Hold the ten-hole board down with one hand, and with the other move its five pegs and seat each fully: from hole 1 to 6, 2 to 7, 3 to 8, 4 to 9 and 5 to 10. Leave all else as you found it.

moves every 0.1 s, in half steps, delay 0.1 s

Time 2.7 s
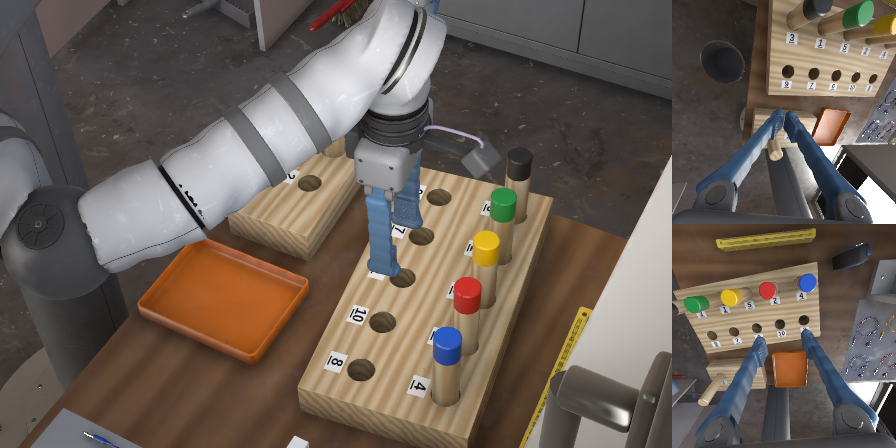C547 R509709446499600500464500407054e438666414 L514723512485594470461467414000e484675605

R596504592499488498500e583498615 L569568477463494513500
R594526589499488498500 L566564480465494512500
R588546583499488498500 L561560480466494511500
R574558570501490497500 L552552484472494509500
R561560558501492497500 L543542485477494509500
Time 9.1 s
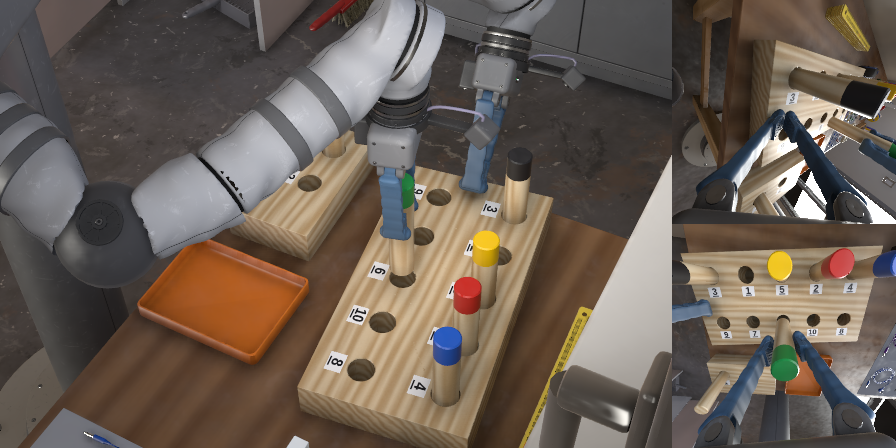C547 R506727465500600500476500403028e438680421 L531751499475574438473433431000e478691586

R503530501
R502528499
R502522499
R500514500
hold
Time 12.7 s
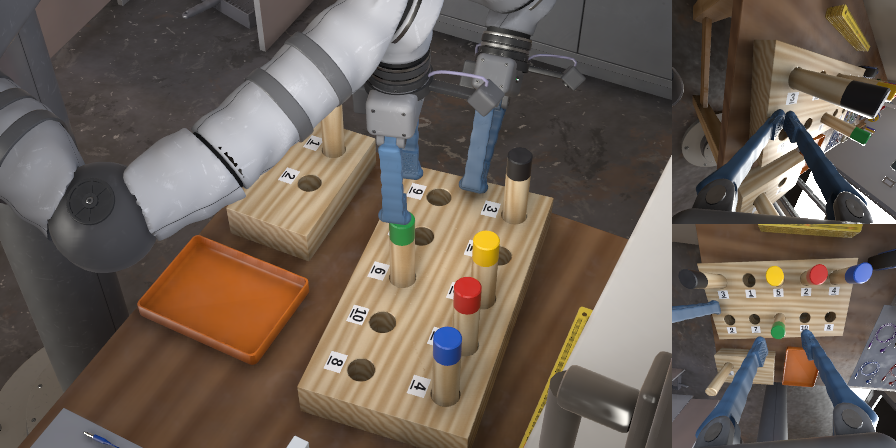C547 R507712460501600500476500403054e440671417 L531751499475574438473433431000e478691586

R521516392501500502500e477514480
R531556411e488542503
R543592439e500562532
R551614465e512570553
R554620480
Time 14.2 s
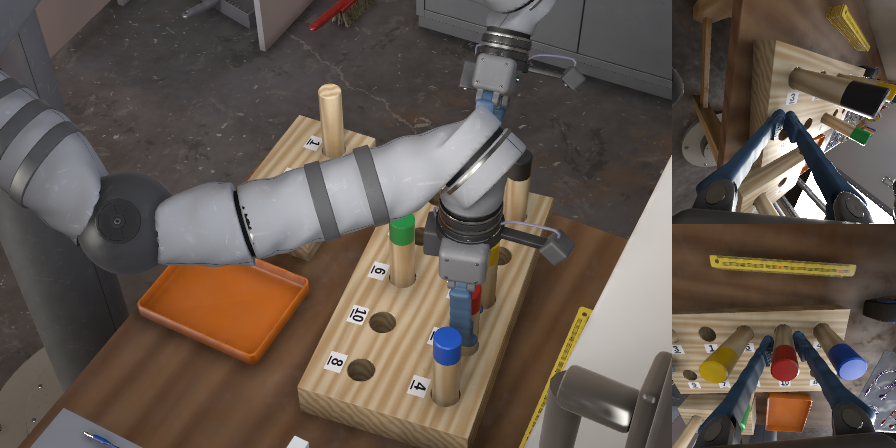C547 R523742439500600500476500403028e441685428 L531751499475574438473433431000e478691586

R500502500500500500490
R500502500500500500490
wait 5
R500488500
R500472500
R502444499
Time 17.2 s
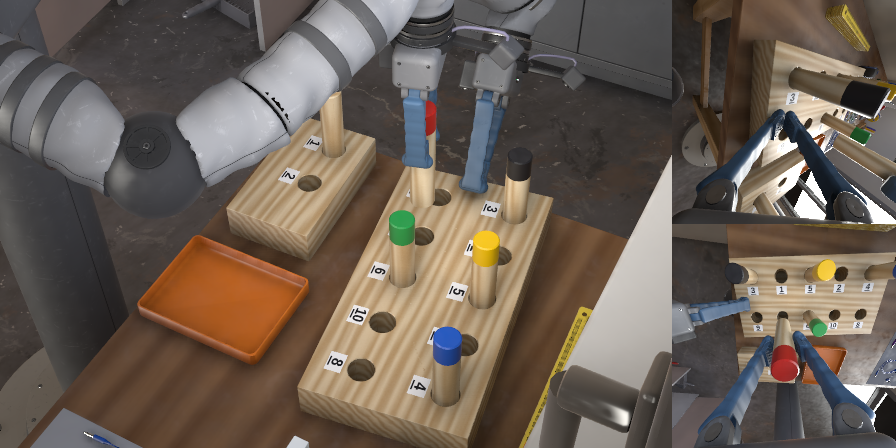C547 R513717481499600500476500403028e449671432 L531751499475574438473433431000e478691586

R500544500
R500524500
hold
hold
hold
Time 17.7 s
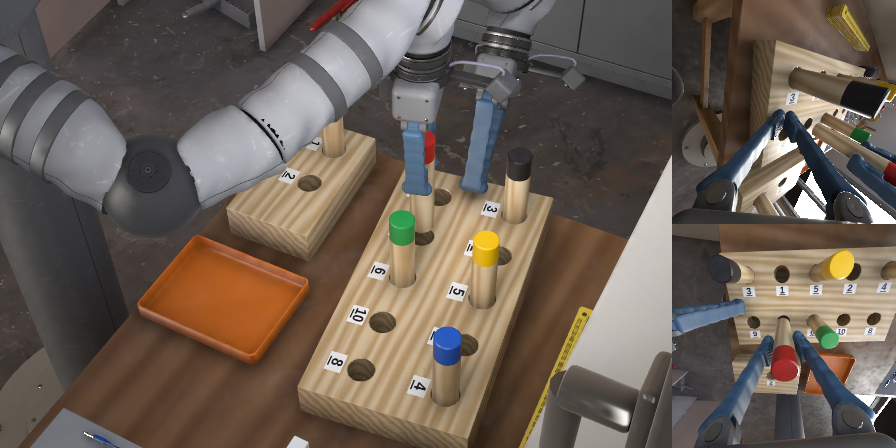C547 R513726481500600500477500403028e447677433 L531751499475574438473433431000e478691586

R502510499
R501518497
R500526500e493524507
R500528500
R500528500
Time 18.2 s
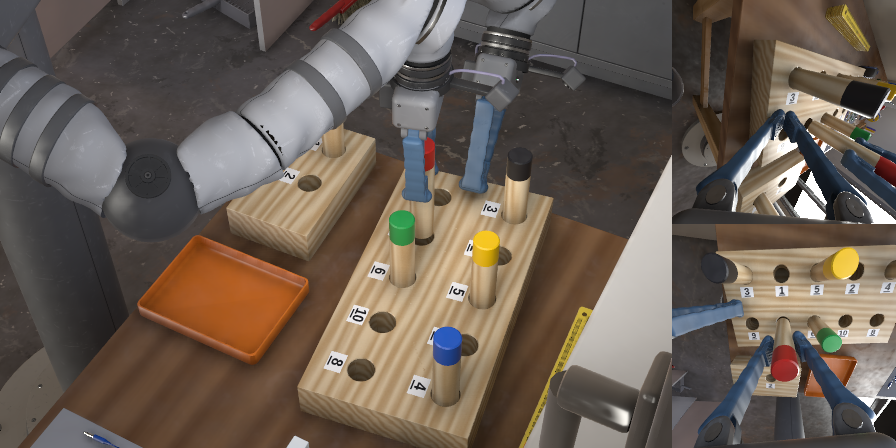C547 R513729481500600500476500403028e447679433 L531751499475574438473433431000e478691586

R502522499
R502514499
hold
hold
hold
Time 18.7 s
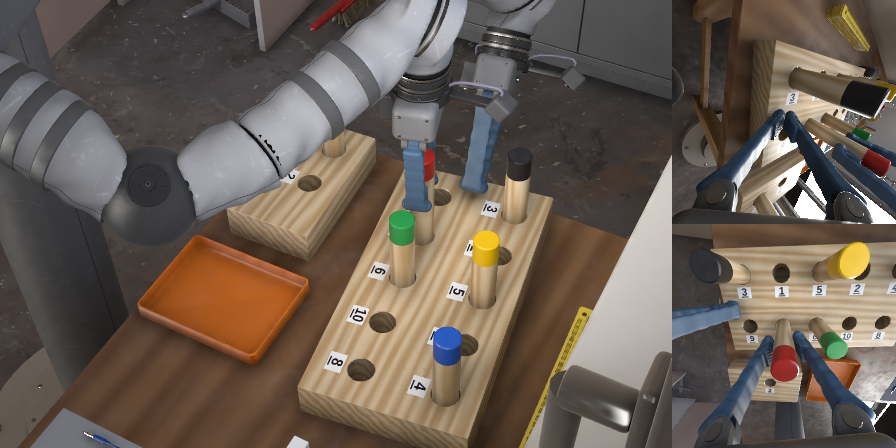C547 R513733481500600500476500403028e446683434 L531751499475574438473433431000e478691586

R500508500
R500518500
R500532500
R500542500
R500542500
R500534500
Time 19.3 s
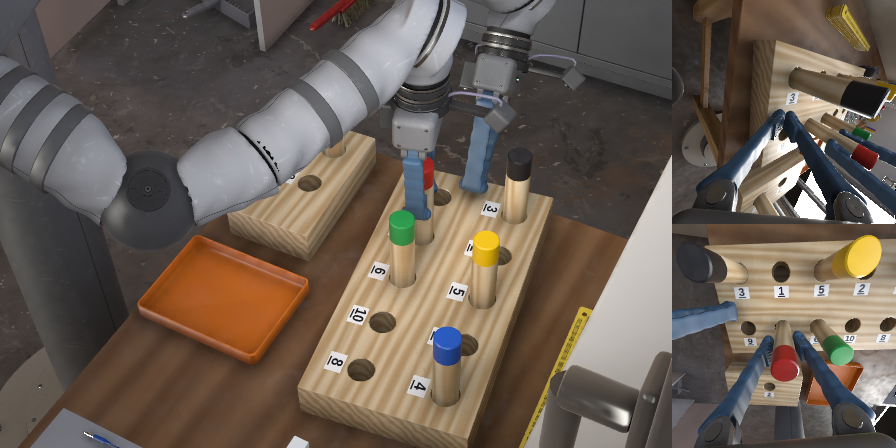C547 R513738481500600500477500403028e444686435 L531751499475574438473433431000e478691586

R500524500
R502516499
hold
hold
R500504500
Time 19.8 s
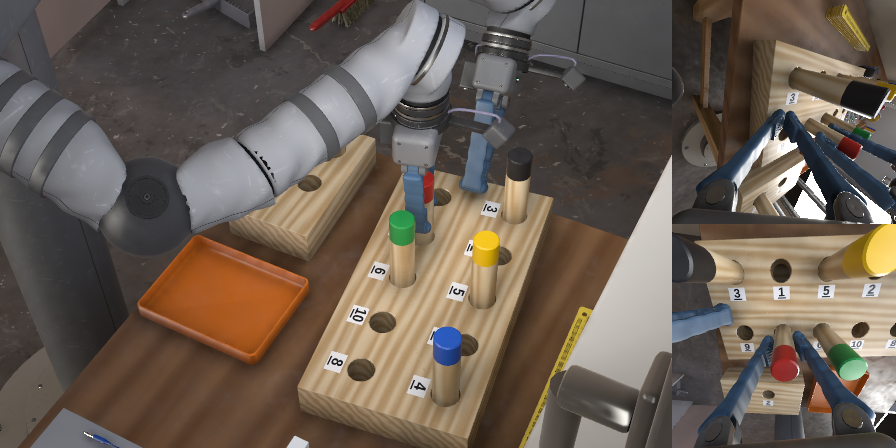C547 R513742481500600500477500403028e444688436 L531751499475574438473433431000e478691586

hold
hold
R502500499
hold
hold
hold
R500500500500500500526
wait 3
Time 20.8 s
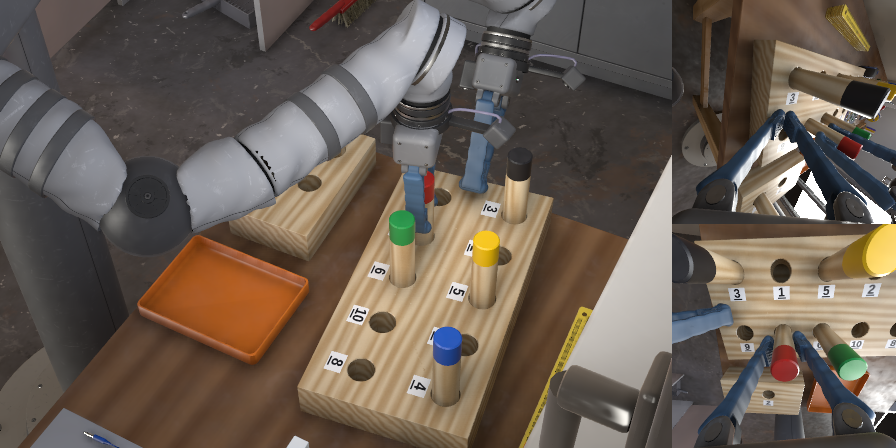C547 R513742481500600500477500403037e444688436 L531751499475574438473433431000e478691586

hold
hold
R502496499
R500486500
R500464500
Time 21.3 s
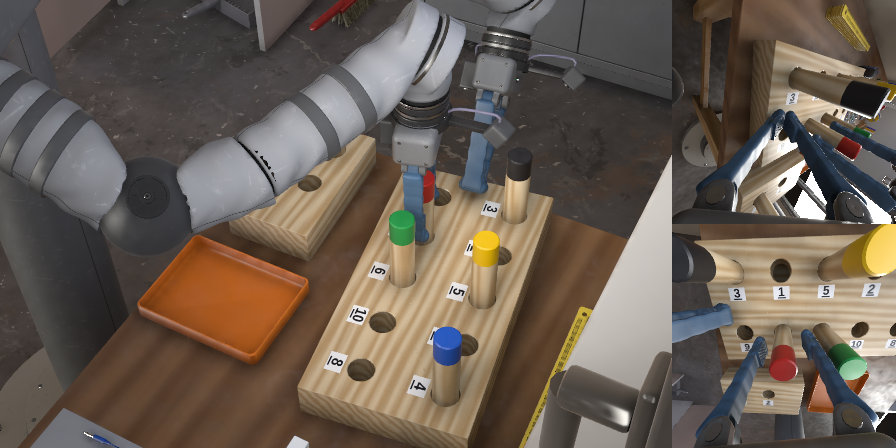C547 R513742481500600500477500403054e444688436 L531751499475574438473433431000e478691586

R500432500
R504402499
R507384500500500500500
R524384503499504498500e532424500
R557406512497510492500
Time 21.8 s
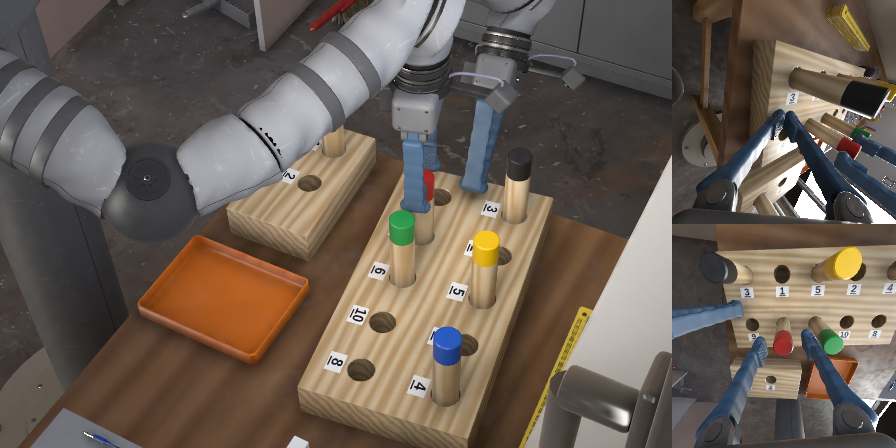C547 R513727481501600500477500403054e447678433 L531751499475574438473433431000e478691586

R593436524495514486500
R620470530493518483500
R625500531494520480500
R616534528494520480500
R591566520493514483500
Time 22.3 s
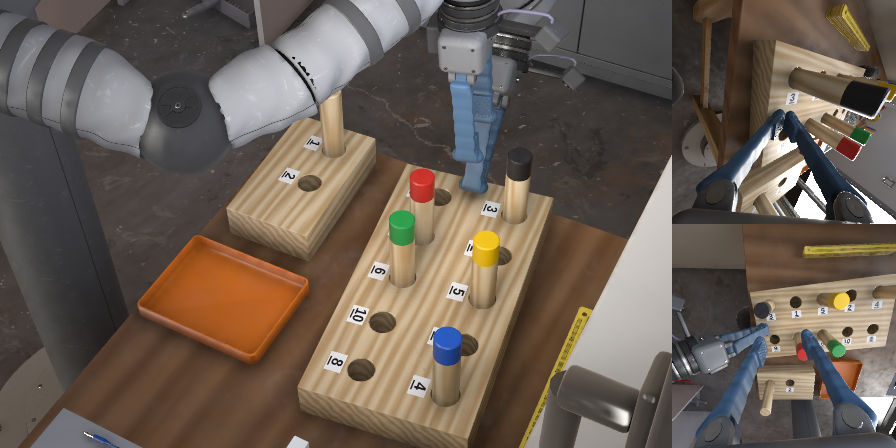C547 R532714486508600497467500406054e456668447 L531751499475574438473433431000e478691586

R557600512495508489500
R525616505497504492500
R507614500
R503594501
R503568501
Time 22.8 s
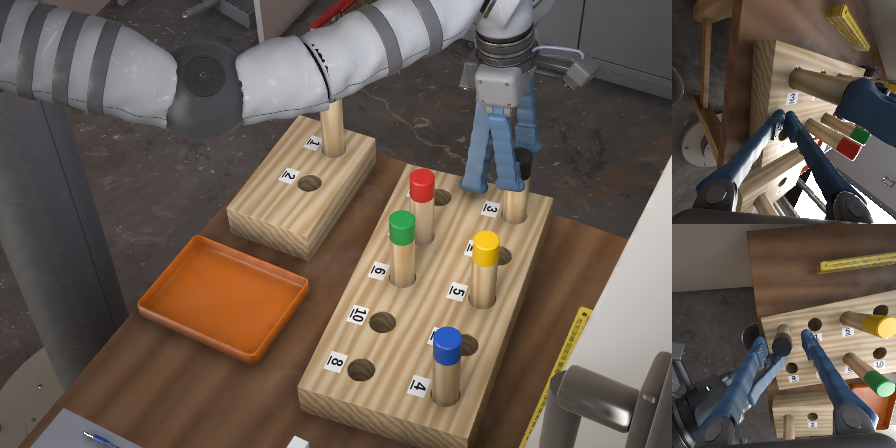C547 R543733489514599493460499408054e458673460 L531751499475574438473433431000e478691586

R502544499501498497460
R502524499499500498460
R500512500500500500460
R500504500500500500500
R500502500500500500460
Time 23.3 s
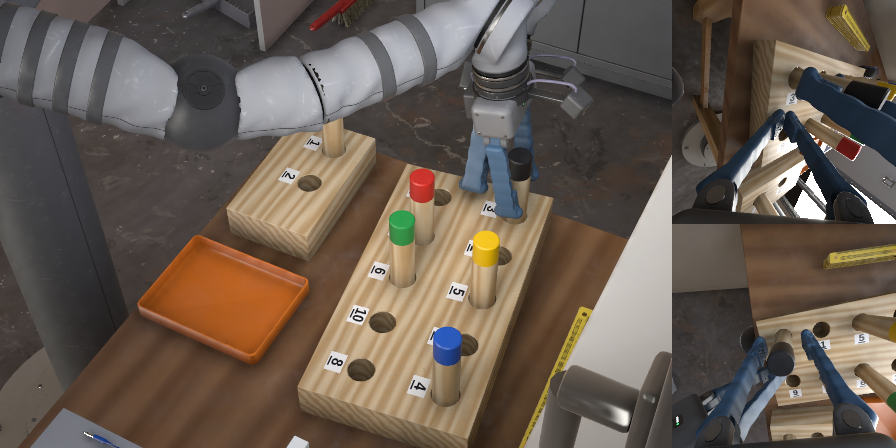C547 R544742489516598493460500408049e456677461 L531751499475574438473433431000e478691586

R502502499500500500490
R502502499500500500490
R502502499500500500490
hold
hold
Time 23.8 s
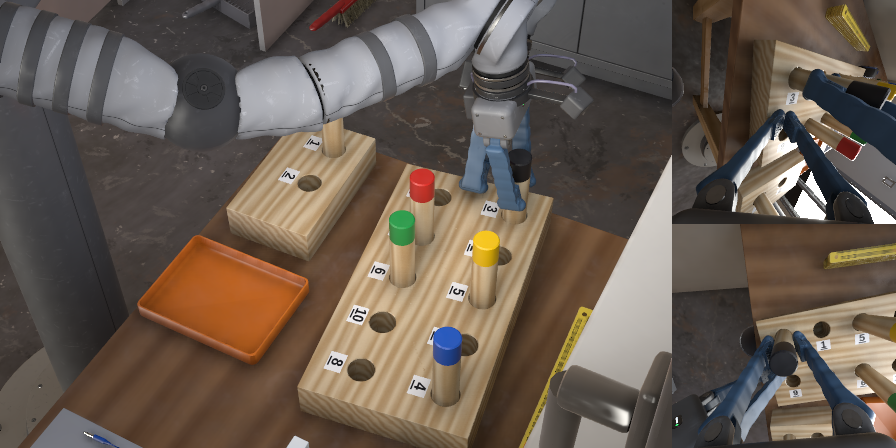C547 R544742489516599493460500408028e456677461 L531751499475574438473433431000e478691586

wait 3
R500488500
R500474500
R502444499
R502422499
R502406499
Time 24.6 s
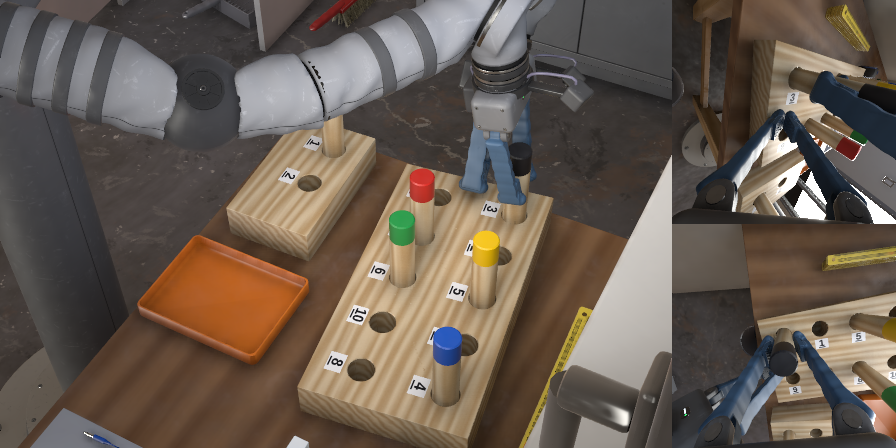C547 R544737489516598493460500408028e457674459 L531751499475574438473433431000e478691586

R500398500
R501396502
R500394500
R496396493
R487398485500498500500
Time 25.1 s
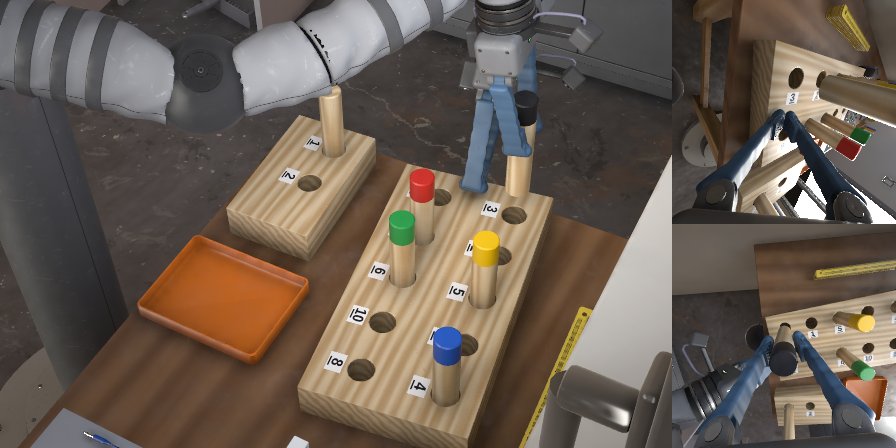C547 R544717489516598493460500408028e459667458 L531751499475574438473433431000e478691586

R469416461500496500500e493468440
R447438437501494502500
R427466414499492503500
R417486402501492504500
R412498398499492503500
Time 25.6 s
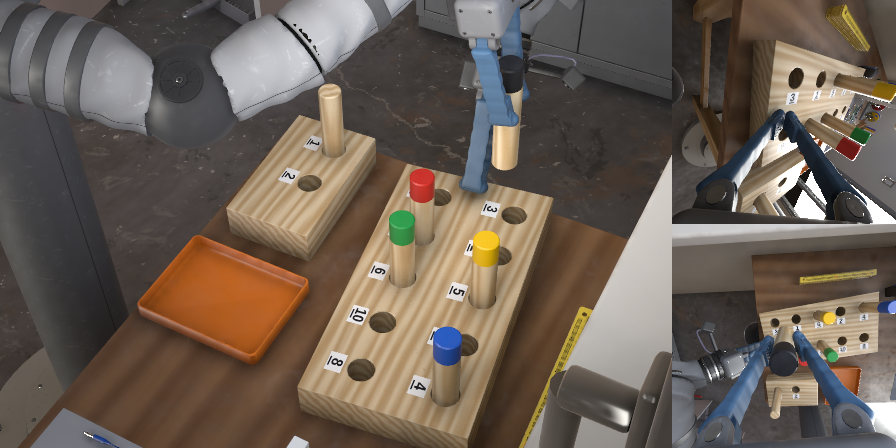C547 R534700477518598494464500407028e454663438 L531751499475574438473433431000e478691586

R410502396501492504500
R410504396501492504500e425516386
R409504395501492504500e419516395
R410504396499490503500
R410504396499490503500
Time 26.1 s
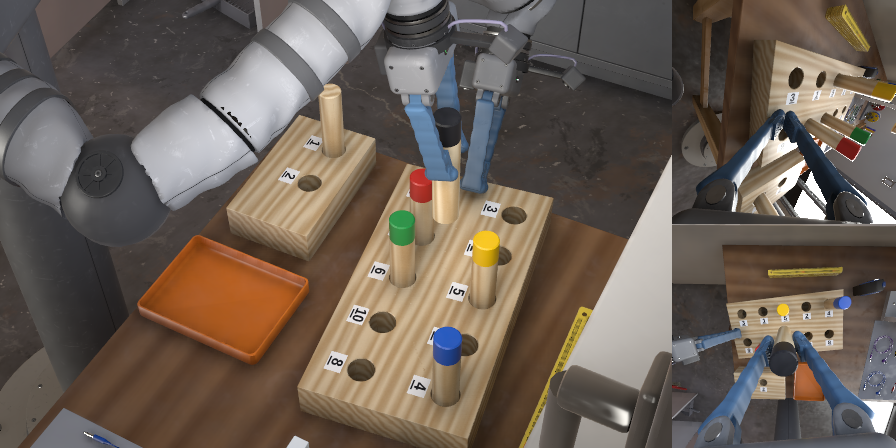C547 R515699456518598495469501405028e438666413 L531751499475574438473433431000e478691586

R410506396499490503500
R414512399499492503500e401512422
R424538414501494502500
R441568431501494502500
R464596457
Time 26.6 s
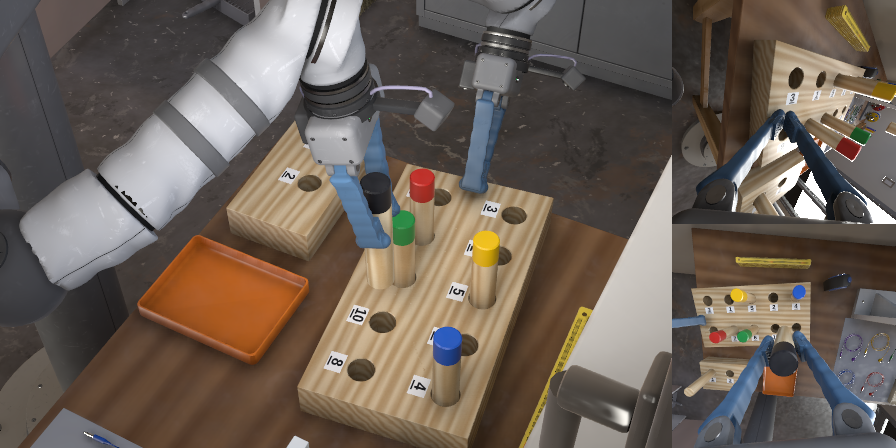C547 R499701436518598496475500403028e421669399 L531751499475574438473433431000e478691586

R483608478e458572502
R494604492e473570514
R499590498e480560516
R499566498
R500544500
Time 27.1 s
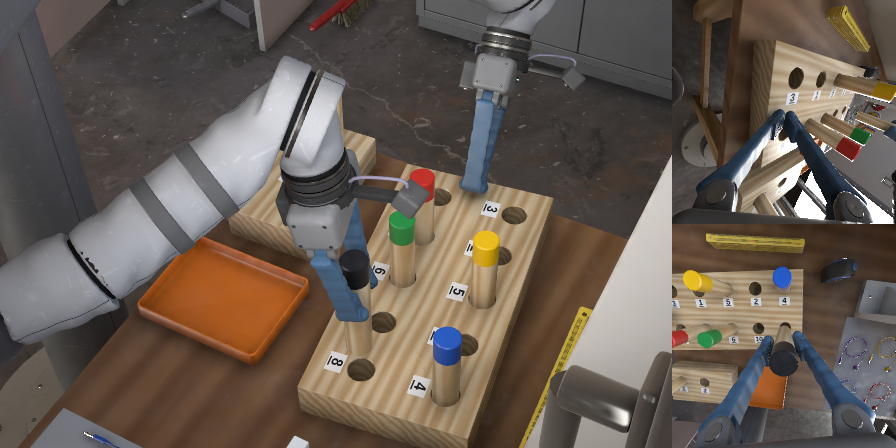C547 R494722431517599496477500403028e411682399 L531751499475574438473433431000e478691586

hold
R500510500
hold
hold
hold
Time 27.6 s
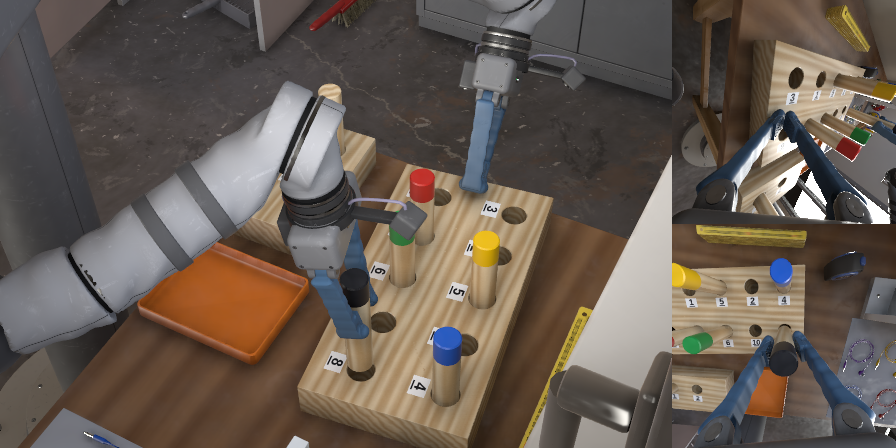C547 R494728431517598496477500403028e410686400 L531751499475574438473433431000e478691586

R502508499
R502514499
R502520499
R502522499
R500522500
R500518500
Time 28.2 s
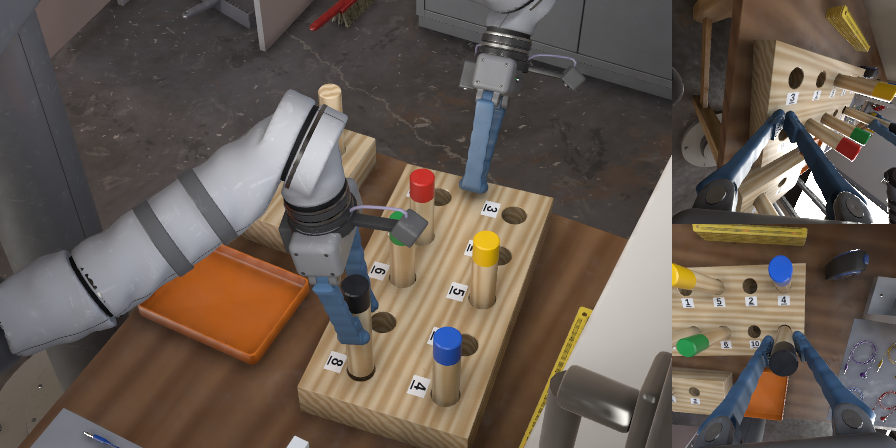C547 R494731431517598496477500403028e409687400 L531751499475574438473433431000e478691586

hold
R500506500
hold
hold
hold
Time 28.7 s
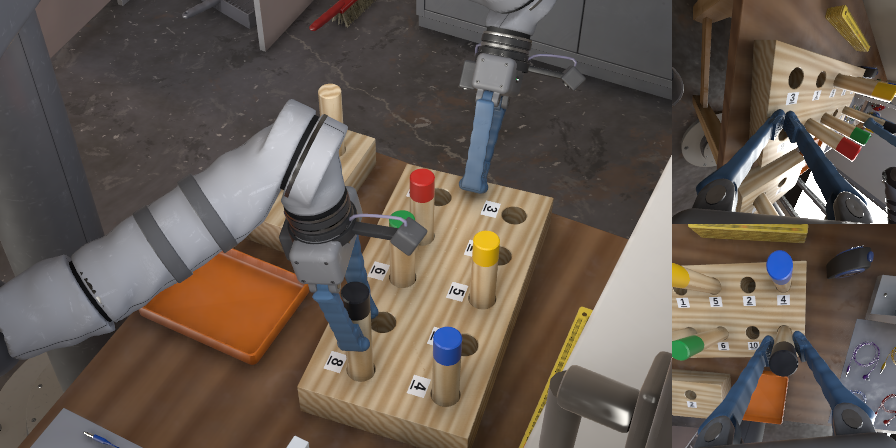C547 R494733431517598496477500403028e409688400 L531751499475574438473433431000e478691586

R503508501
R503518501
R502532499
R500540500
R500540500
R500536500
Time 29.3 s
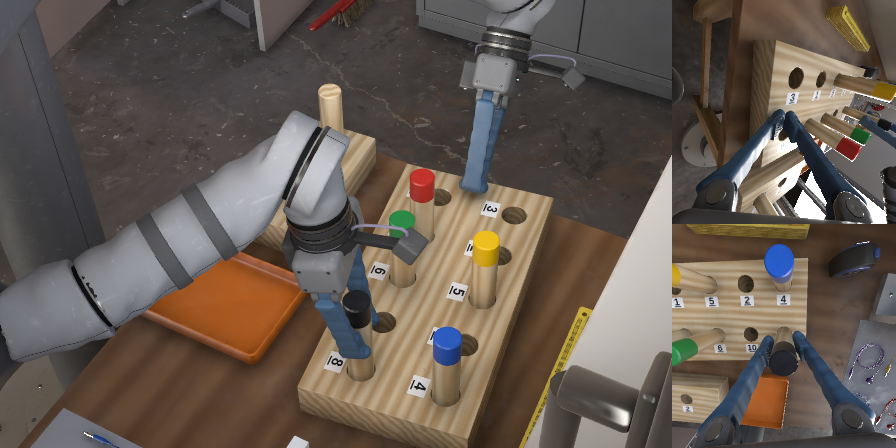C547 R494738431517598496477500403028e407692402 L531751499475574438473433431000e478691586

R500524500e497518509
R500516500
hold
R502504499
hold
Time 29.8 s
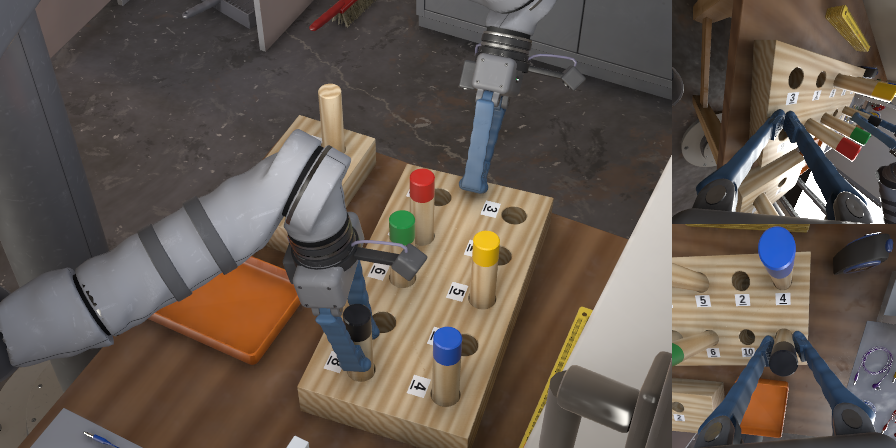C547 R494742431517598496477500403028e407694403 L531751499475574438473433431000e478691586

hold
R500500500
hold
hold
hold
R502500499500500500526
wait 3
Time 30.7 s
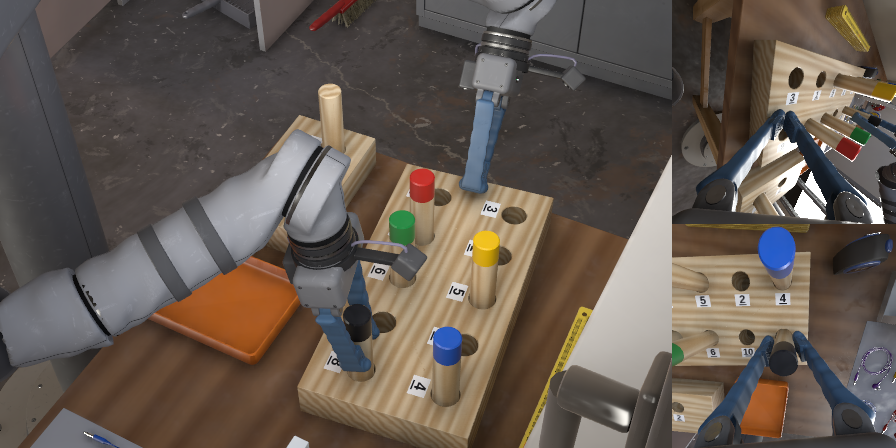C547 R494742431517598496477500403042e407694403 L531751499475574438473433431000e478691586

hold
hold
hold
R500494500
R500484500
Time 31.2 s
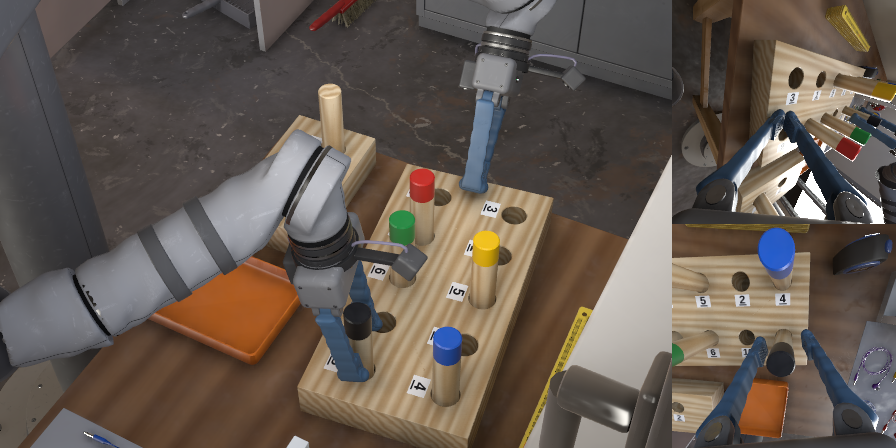C547 R494742431517598496477500403054e407694403 L531751499475574438473433431000e478691586

R500460500
R502434499
R511416495501500504500
R527412489501500509500
R556430479502500513500
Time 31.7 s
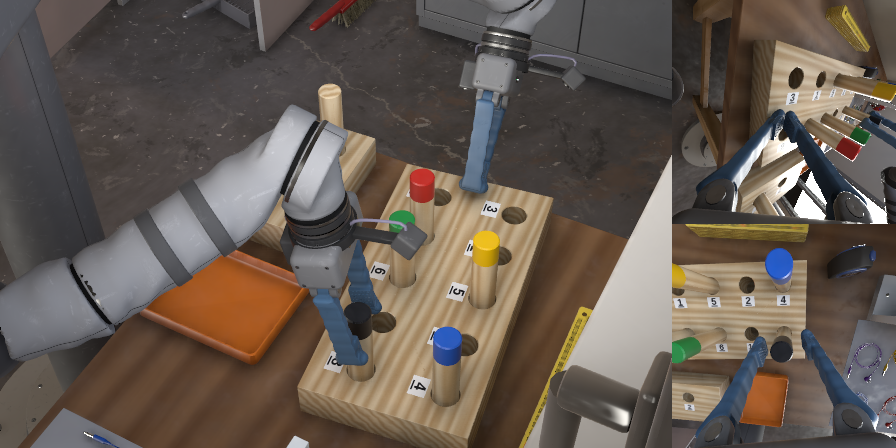C547 R494733431517598496477500403054e409689401 L531751499475574438473433431000e478691586

R582454468505500518500e596458541
R598488463505500521500e606470564
R598516463505500521500e606478578
R575550471503500515500
R548574482501500509500
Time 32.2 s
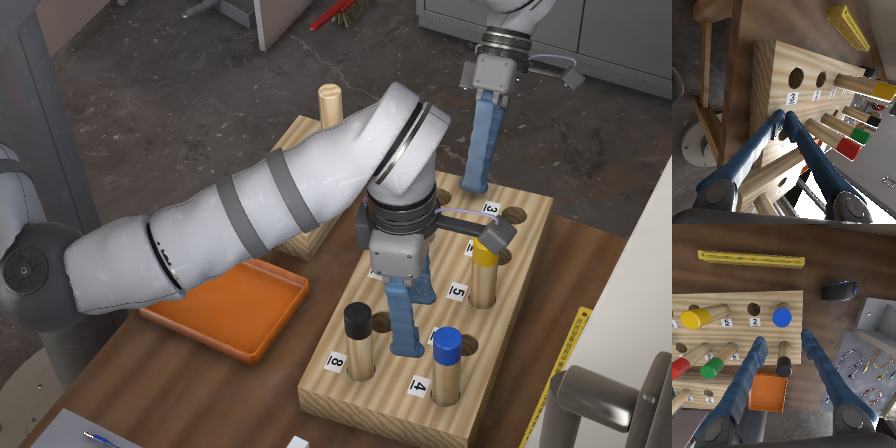C547 R511724424504600499477500403054e428679409 L531751499475574438473433431000e478691586

R523586491
R509580496
R503564498
R502544499499500498460
R500526500499500498460
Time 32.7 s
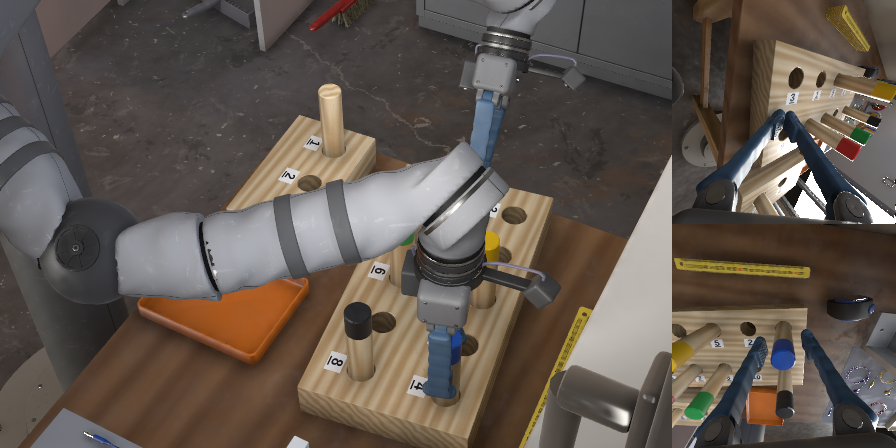C547 R517739422500600500477500403054e434683418 L531751499475574438473433431000e478691586

R500514500500500500460
hold
R502502499500500500460
R502502499500500500490
R500500500500500500490
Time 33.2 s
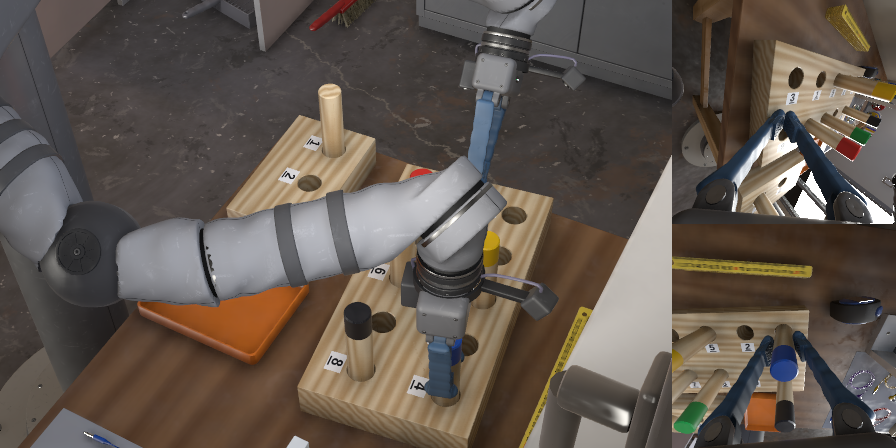C547 R517742422500600500477500403028e434685419 L531751499475574438473433431000e478691586

R500500500500500500490
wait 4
R502488499
R502470499
R502442499
R500418500
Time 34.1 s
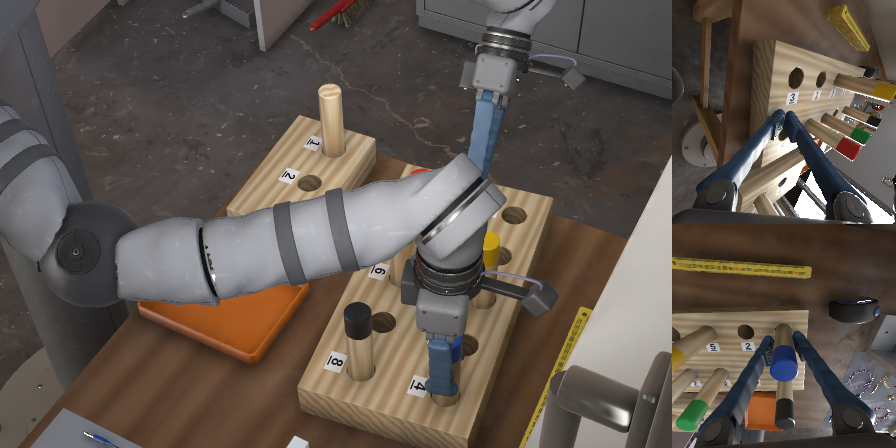C547 R517741422500600500477500403028e434684418 L531751499475574438473433431000e478691586

R500402500
R500394500
R500392500
R500392500
R502390503
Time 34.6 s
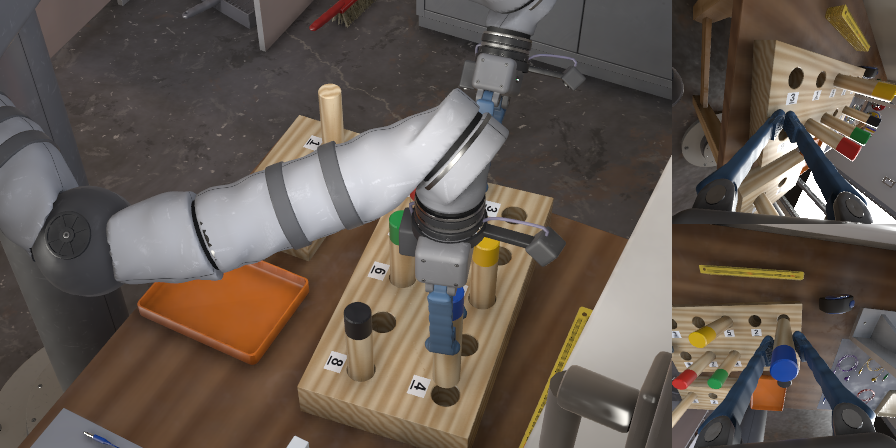C547 R517718422500600500477500403028e436672414 L531751499475574438473433431000e478691586

R502392511500498500500
R504404538500492500500
R502424571501486502500
R506452605501480502500
R505476625501476502500
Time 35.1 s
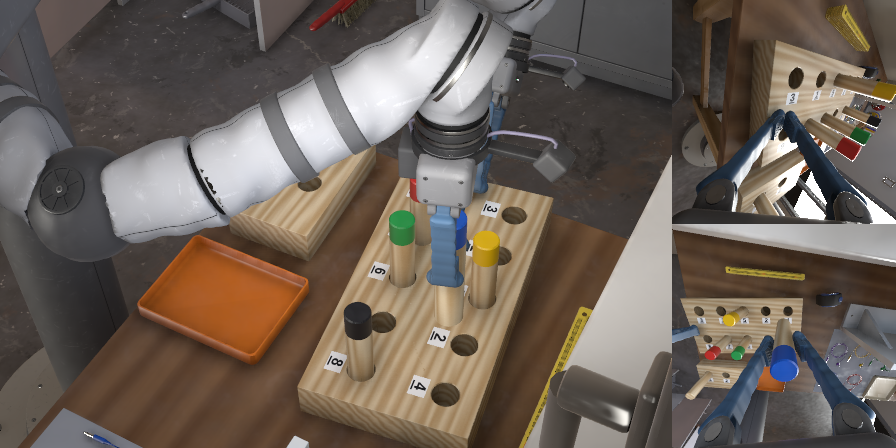C547 R517698430501600500482500402028e440659414 L531751499475574438473433431000e478691586

R506492636501472502500
R505498639500472500500
R506500641500472500500
R506502641500472500500
R506502641501472502500
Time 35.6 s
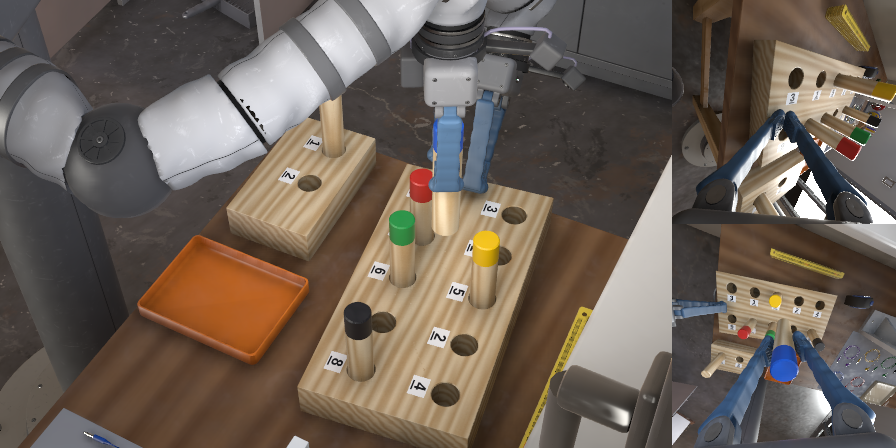C547 R518696459500600499502499400028e448657425 L531751499475574438473433431000e478691586

R506500641503472501500
R506502641502472499500
R506510636502474499500
R505538618500476500500
R504570591500482500500
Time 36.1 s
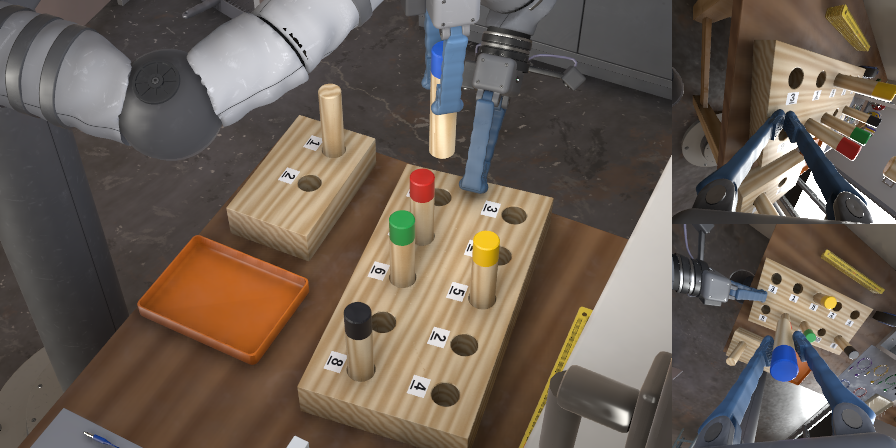C547 R519697486500600500520500402028e455656438 L531751499475574438473433431000e478691586

R503602554e500580543
R502616525
R500612507502498499500
R499596503
R500570500
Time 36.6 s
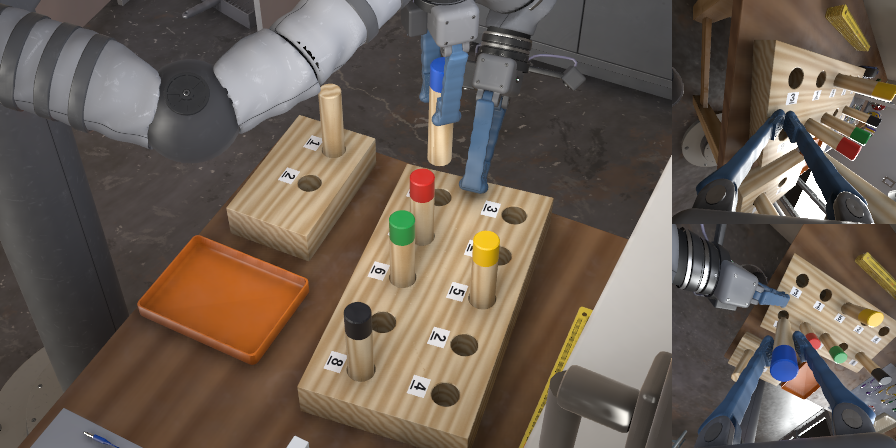C547 R520716498499600500528500404028e456670448 L531751499475574438473433431000e478691586

R502546499
R502524499
hold
R500504500
hold
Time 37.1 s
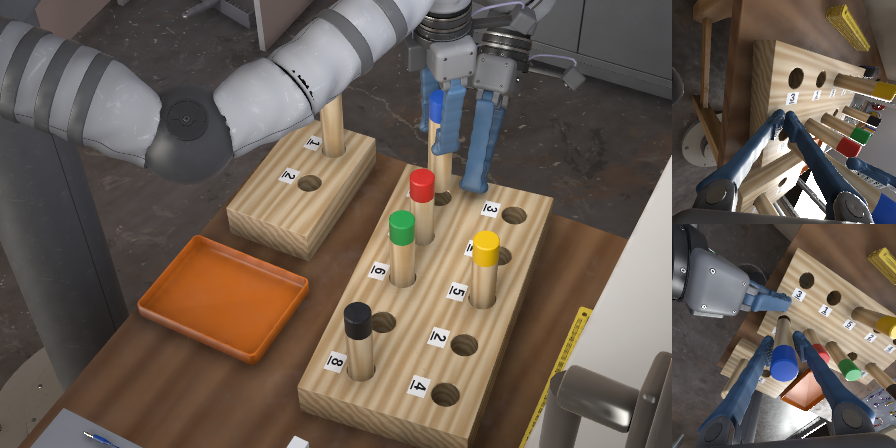C547 R520726498500600500529500404028e454676449 L531751499475574438473433431000e478691586

hold
hold
R500508500
R502518499
R501528497
R501530497
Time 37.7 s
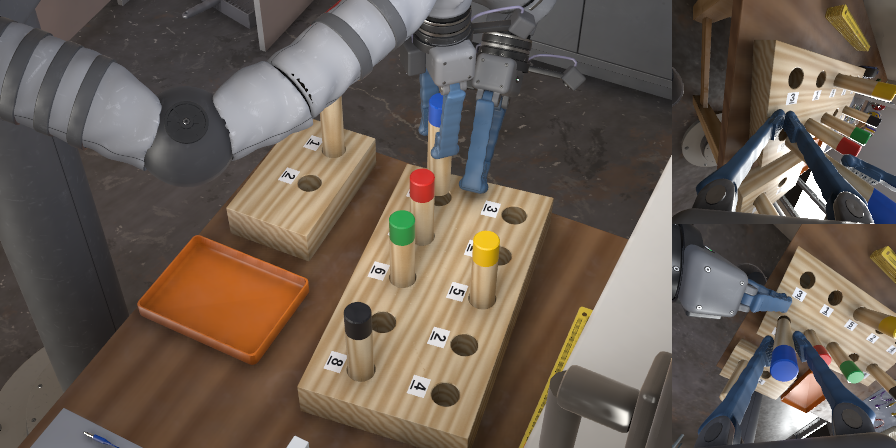C547 R520728498500600500529500404028e454677449 L531751499475574438473433431000e478691586

R500526500
R500522500
R500514500
hold
hold
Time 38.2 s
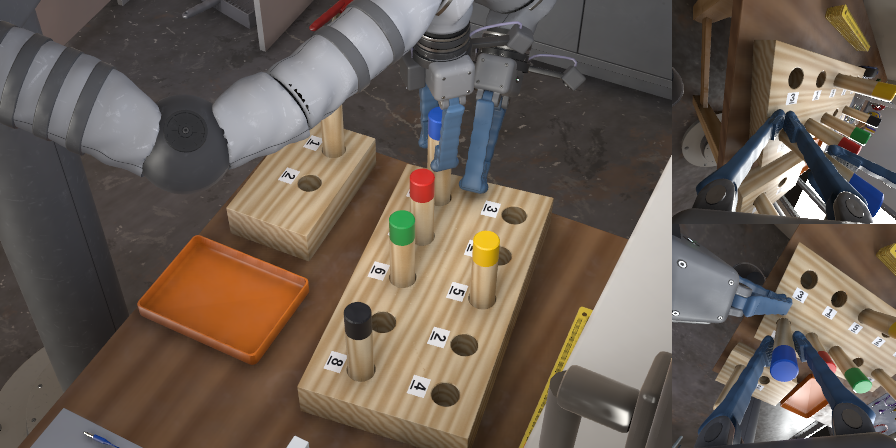C547 R520733498500600500529500404028e453680450 L531751499475574438473433431000e478691586

hold
R502508499
R502518499e496516508
R500532500
R500542500
R500542500
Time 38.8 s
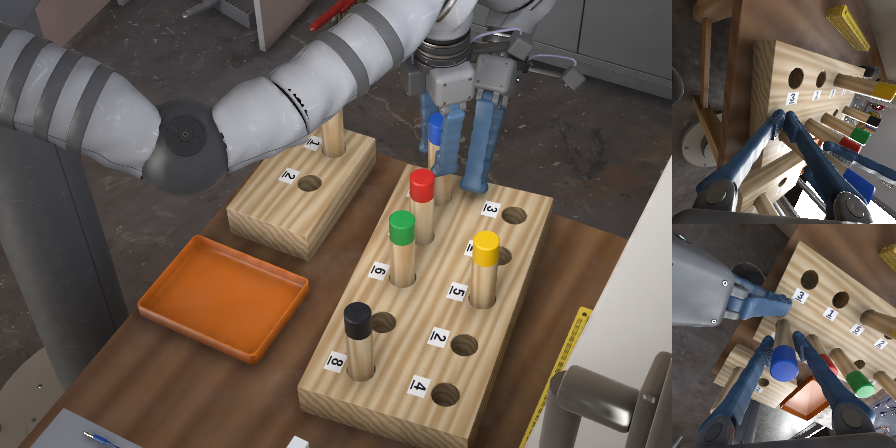C547 R520736498500600500529500404028e452683451 L531751499475574438473433431000e478691586

R500534500
R500524500
R500516500
hold
hold
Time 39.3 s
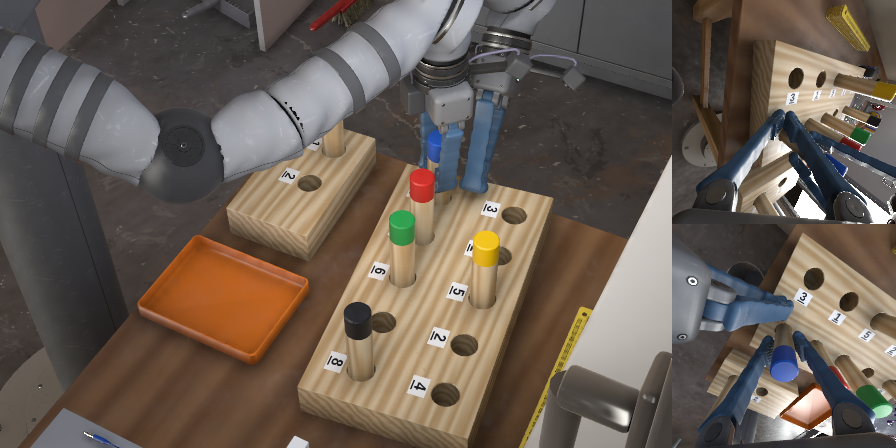C547 R520742498500600500529500404028e451686452 L531751499475574438473433431000e478691586

hold
R502504499500500500526
hold
hold
hold
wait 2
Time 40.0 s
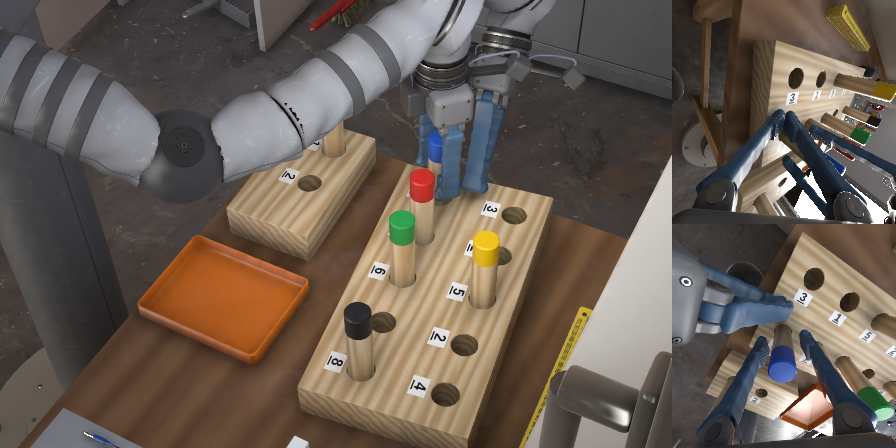C547 R520743498500600500529500404054e451686452 L531751499475574438473433431000e478691586

R501494502
R500480500
R500454500
R500424500
R502396499
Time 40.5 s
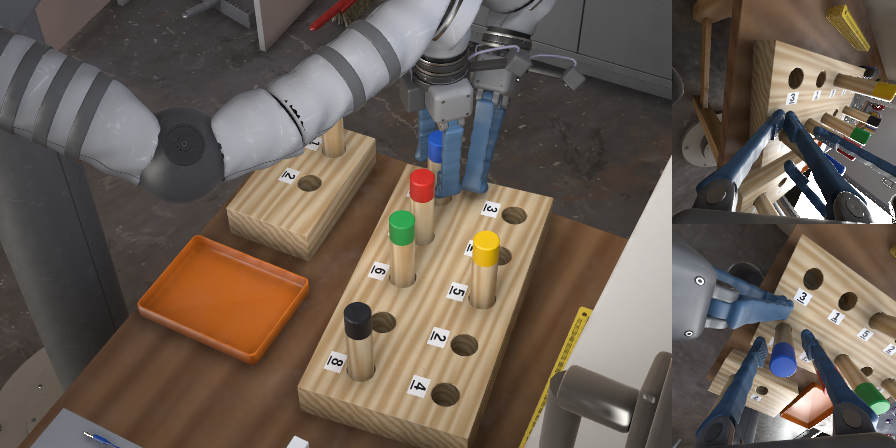C547 R520738498500600500529500404054e452683450 L531751499475574438473433431000e478691586

R502378499
R504376488499504503500
R508386468499512503500
R516414438501522502500e505438465
R524446404500534500500e494460456
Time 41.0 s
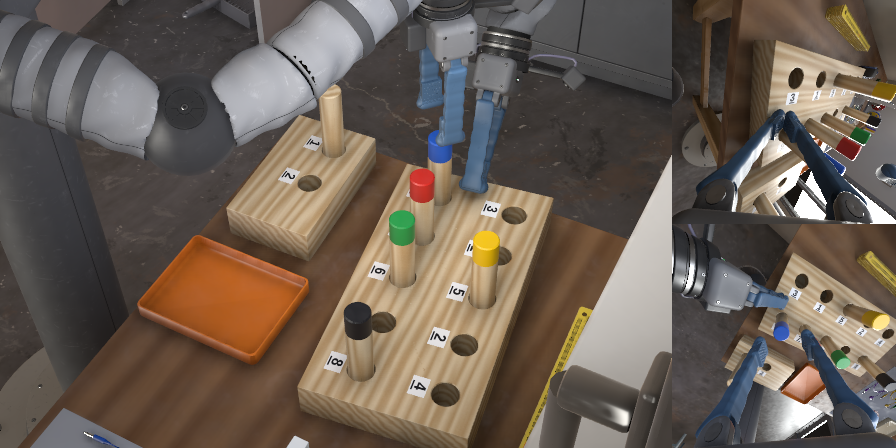C547 R520716496500600500526500404054e456670447 L531751499475574438473433431000e478691586

R530476380500542500500
R534490368500546500500
R534504365500546500500
R534514368500546500500
R529538386500540500500
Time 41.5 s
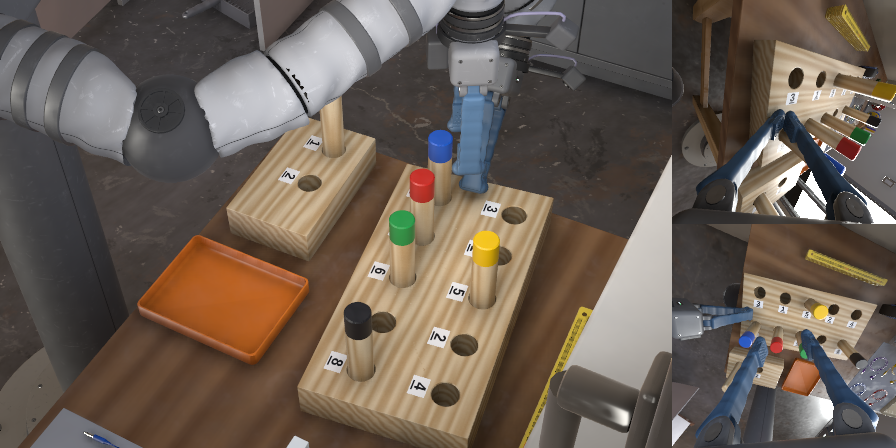C547 R526709472500600500497500400054e453663436 L531751499475574438473433431000e478691586

R522570418500530500500
R512602453
R505624479497508499500
R503624493
R500612500
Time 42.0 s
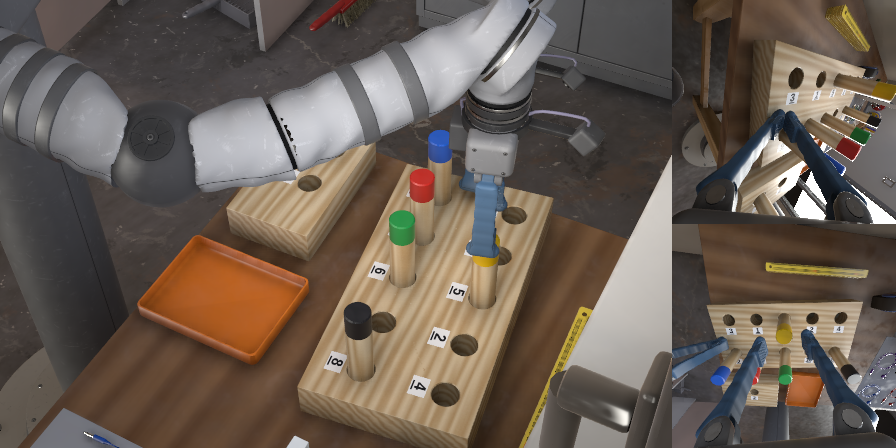C547 R530724455499600501477501403054e451669434 L531751499475574438473433431000e478691586

R500586500
R500560500
R501536502501500497460
R501518502502500499460
R501508502500500500460
